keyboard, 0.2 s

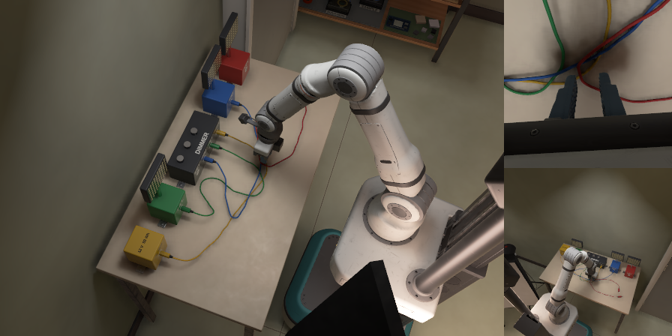R 91 1362 779, 0 100 0, 43 0 90, 25. Base. Camera 1416, 3 88 47, 100 -3 0

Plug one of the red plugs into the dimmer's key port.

> d3 r7 w12 e8
